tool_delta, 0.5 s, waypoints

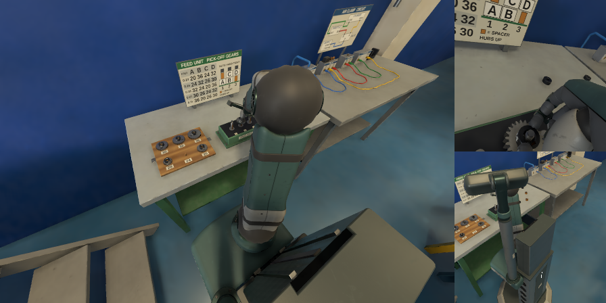R 74 524 634, -27 95 12, 40 0 92, 12, tips 17 28 107, 17 65 108, 6 45 63. Base. Camera 1462, 0 78 62, 100 0 0

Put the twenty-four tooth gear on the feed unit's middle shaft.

R497500511500500500488t500509496i502489494m500500500 B500500500
